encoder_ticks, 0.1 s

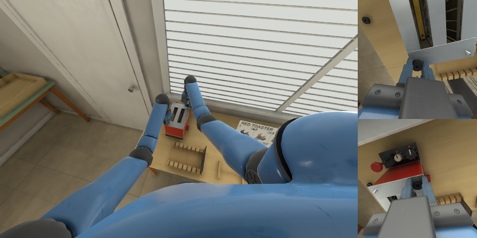R joints 4 43 54 0 -97 31, 672 -257 202, 0 0 -100, -58 -82 0, 24. L joints -29 35 68 0 -103 -26, 564 -58 201, 0 0 -100, -83 -56 0, 23. Torso joints 800. Base. Camera 99 -20 914, 54 -15 -83, -27 -96 0
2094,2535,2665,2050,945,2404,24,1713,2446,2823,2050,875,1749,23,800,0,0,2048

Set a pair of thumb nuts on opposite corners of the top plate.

2094,2535,2665,2049,946,2700,1,1713,2445,2822,2050,875,1445,0,800,0,0,2048
